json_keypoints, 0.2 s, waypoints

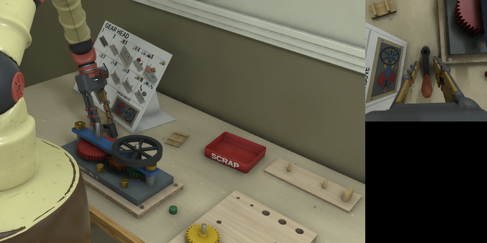R 630 250 35, -5 -40 -91, -99 13 0, 42. Base. Camera -412 -665 823, 76 44 -48, 54 -84 8
{"arm": {"points": [636.5, 298.5, 144.9, 660.7, 246.3, 35.1, 599.3, 254.3, 35.2]}, "base": [0.0, 0.0, 0.000]}

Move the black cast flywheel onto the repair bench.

{"arm": {"points": [636.2, 297.9, 162.9, 660.6, 245.6, 53.1, 598.6, 253.7, 53.3]}, "base": [0.0, -0.1, 0.000]}
